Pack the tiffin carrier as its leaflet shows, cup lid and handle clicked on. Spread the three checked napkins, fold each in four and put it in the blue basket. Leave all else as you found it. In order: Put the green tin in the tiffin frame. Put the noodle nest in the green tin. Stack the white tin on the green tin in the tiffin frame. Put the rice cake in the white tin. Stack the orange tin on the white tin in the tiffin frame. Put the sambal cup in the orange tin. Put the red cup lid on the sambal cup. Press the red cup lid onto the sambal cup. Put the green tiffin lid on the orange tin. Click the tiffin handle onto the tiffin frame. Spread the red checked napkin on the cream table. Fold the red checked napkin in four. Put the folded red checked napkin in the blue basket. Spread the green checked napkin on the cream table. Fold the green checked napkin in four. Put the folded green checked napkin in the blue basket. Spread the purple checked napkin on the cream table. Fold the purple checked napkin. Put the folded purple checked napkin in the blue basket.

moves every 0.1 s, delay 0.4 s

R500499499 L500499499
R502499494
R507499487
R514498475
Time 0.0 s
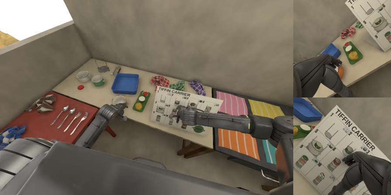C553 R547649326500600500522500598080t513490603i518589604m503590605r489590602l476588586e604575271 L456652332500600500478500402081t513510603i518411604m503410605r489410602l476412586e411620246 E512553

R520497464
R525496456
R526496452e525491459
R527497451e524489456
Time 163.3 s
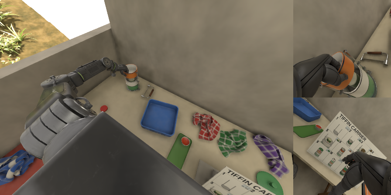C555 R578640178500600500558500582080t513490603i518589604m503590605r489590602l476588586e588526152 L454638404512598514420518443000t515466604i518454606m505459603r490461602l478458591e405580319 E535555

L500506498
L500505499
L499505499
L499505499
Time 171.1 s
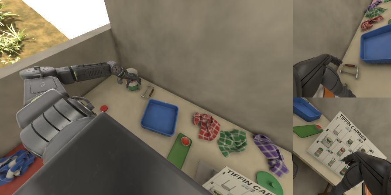C555 R578640178500600500558500582080t513490603i518589604m503590605r489590602l476588586e588526152 L474635370500600501407500463081t512510603i520411604m505411605r492466555l482467550e398568318 E535555

L538508460500512499500
L538508460500512500500
L538508460500512500500
L538509459500513500500
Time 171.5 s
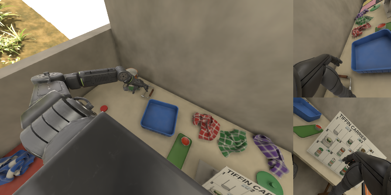C555 R578640178500600500558500582080t513490603i518589604m503590605r489590602l476588586e588526152 L487638357500600500403500477081t512510603i520411604m505411605r492466555l482467550e402576318 E535555

L538509460499513500500
L538508460499513500500
L538508460499512500500
L538508460500512499500
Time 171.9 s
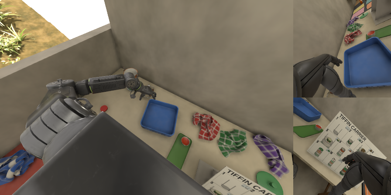C555 R578640178500600500558500582080t513490603i518589604m503590605r489590602l476588586e588526152 L500641344500600500400500491081t512510603i520411604m505411605r492466555l482467550e408586318 E535555

L539509461500512499500
L539511461500511499500
L539511462500511500500
L538511462500511500500
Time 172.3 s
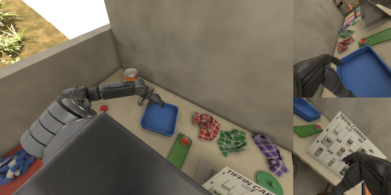C555 R577640178500600500558500582080t513490603i518589604m503590605r489590602l476588586e587526152 L513644331499600500400499506081t512510603i520411604m505411605r492466555l482467550e417596318 E535555

L538511462500511500500
L538512462500510499500
L538511462500510499500
L538511462500510499500
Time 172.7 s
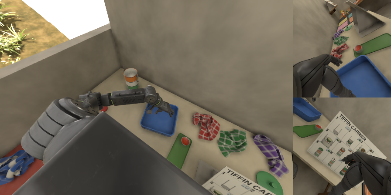C555 R577640178500600500558500582080t513490603i518589604m503590605r489590602l476588586e587526152 L526647318499600500402499519081t512510603i520411604m505411605r492466555l482467550e430605317 E535555

L538511462500511500500
L538511462500511500500
L538511462500511500500
L538511463500510499500
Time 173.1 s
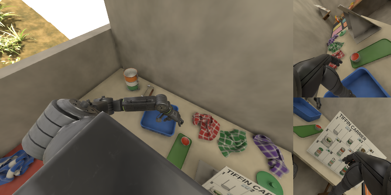C555 R577640178500600500558500582080t513490603i518589604m503590605r489590602l476588586e587526152 L539651305500600500405500530081t512510603i520411604m505411605r492466555l482467550e443612314 E535555

L533509468500509499500
L525507475500507499500
L515504484
hold
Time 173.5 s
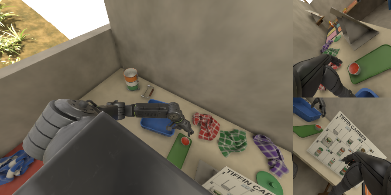C555 R577640178500600500558500582080t513490603i518589604m503590605r489590602l476588586e587526152 L552656292499600500409499542081t512510603i520411604m505411605r492466555l482467550e458615310 E535555

hold
hold
hold
hold
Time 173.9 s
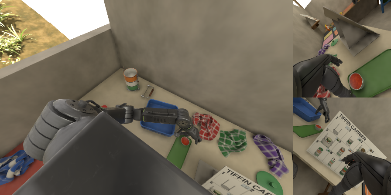C555 R577640178500600500558500582080t513490603i518589604m503590605r489590602l476588586e587526152 L559658286500600500412500548081t512510603i520411604m505411605r492466555l482467550e466616307 E535555

hold
hold
L498500501
L497500501
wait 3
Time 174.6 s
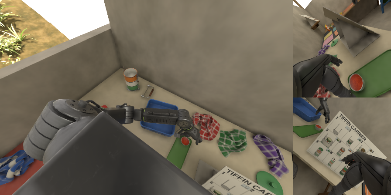C555 R577640178500600500558500582080t513490603i518589604m503590605r489590602l476588586e587526152 L559658286500600500412500548081t512510603i520411604m505411605r492466555l482467550e466616307 E535555

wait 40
L499504500t500493501i500505501m500506500
L500509500
L500516499t500494501i500506500m500506500
L501521499t500493502i500503501m500503501
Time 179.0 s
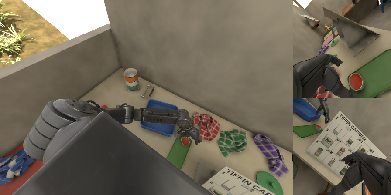C555 R577640178500600500558500582080t513490603i518589604m503590605r489590602l476588586e587526152 L559658286500600500412500548081t512510603i520411604m505411605r492466555l482467550e466616307 E535555

L500524500t500499501i500502500
L501525500
L501525500
L501526500
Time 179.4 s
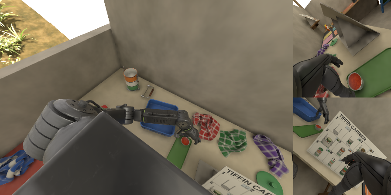C555 R577640178500600500558500582080t513490603i518589604m503590605r489590602l476588586e587526152 L559662286500600500412500548073t513503604i520418605m505417605r492466555l482467550e466617306 E535555

L501526500
L500525500
L500521500
L500516500
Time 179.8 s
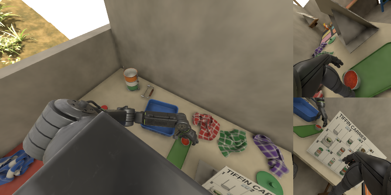C555 R577640178500600500558500582080t513490603i518589604m503590605r489590602l476588586e587526152 L560671286500600500412500548072t513503605i520419605m505418606r492466555l482467550e467618304 E535555

L500510500
hold
hold
hold
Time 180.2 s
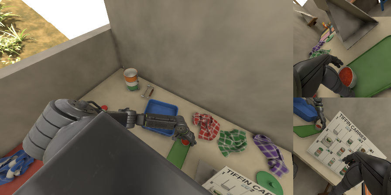C555 R577640178500600500558500582080t513490603i518589604m503590605r489590602l476588586e587526152 L560679286500600500412500548072t513503605i520419605m505418606r492466555l482467550e469618302 E535555

hold
Lt500497500i500505500m501504500
hold
Li500505500m500504500
Lt500497500i500505500m500504500
Li500505500m500504500
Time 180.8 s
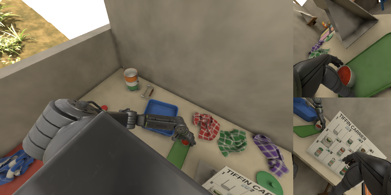C555 R577640178500600500558500582080t513490603i518589604m503590605r489590602l476588586e587526152 L560680286500600500412500548071t513502605i520420605m505419606r492466555l482467550e469619301 E535555

Lt500497500i500505500m500505500
Li500505500m500505500
Lt500498500i500505500m500505500
Lt500498500i500505500m500505500
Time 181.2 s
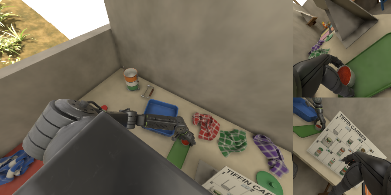C555 R577640178500600500558500582080t513490603i518589604m503590605r489590602l476588586e587526152 L560680286500600500412500548060t513498605i520427605m505424606r492466555l482467550e469619301 E535555

Li500505500m500505500
Lt500498500i500505500m500506500
Lt500502500i501500500m500506500
Li500499500m500503500
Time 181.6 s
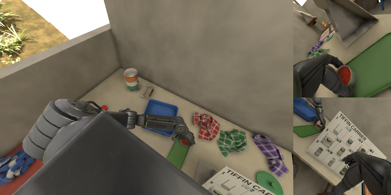C555 R577640178500600500558500582080t513490603i518589604m503590605r489590602l476588586e587526152 L560680286500600500412500548052t513496605i520432605m505430606r492466555l482467550e469619301 E535555

Lt500496500i500502500m500501499r500500499l501500499
Lt500493500i499503500r500500498l501500498
Lm500501499r500500497
Li500503499m500503499l500500498
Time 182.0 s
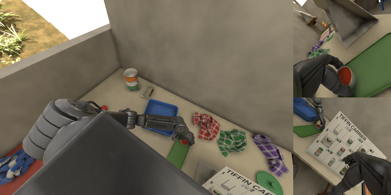C555 R577640178500600500558500582080t513490603i518589604m503590605r489590602l476588586e587526152 L560680286500600500412500548050t513497605i520435605m505435606r492466555l482467550e469619301 E535555

Lt500496500r500500498l500500498
Lr500499498l500500498
Li500503500
hold
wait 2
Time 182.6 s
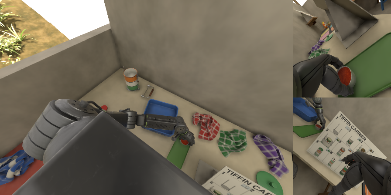C555 R577640178500600500558500582080t513490603i518589604m503590605r489590602l476588586e587526152 L560680286500600500412500548048t513496605i520435605m505435605r492466552l482467547e469619301 E535555

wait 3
L499497500
L499494500
L499490500
L498487500
L498486500
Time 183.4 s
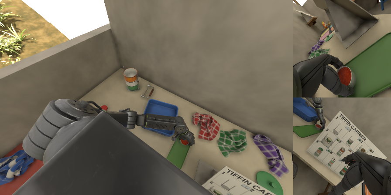C555 R577640178500600500558500582080t513490603i518589604m503590605r489590602l476588586e587526152 L560680286500600500412500548048t513496605i520436605m505435605r492466551l482467546e469619301 E535555

L498484500
L498484500
L497484500
L498485500
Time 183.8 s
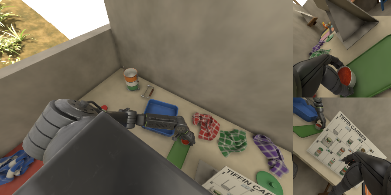C555 R577640178500600500558500582080t513490603i518589604m503590605r489590602l476588586e587526152 L560676286500600500412500548048t513496605i520436605m505435605r492466551l482467546e468618302 E535555

L497485501
L498485501
L498484501
L498484500
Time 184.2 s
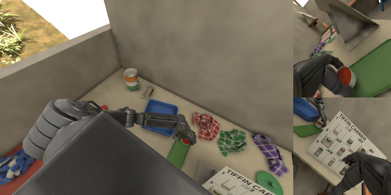C555 R577640178500600500558500582080t513490603i518589604m503590605r489590602l476588586e587526152 L560672286500600500412500548048t513496605i520436605m505435605r492466551l482467546e467618304 E535555

L498484500
L498487500
L498490501
L498494500
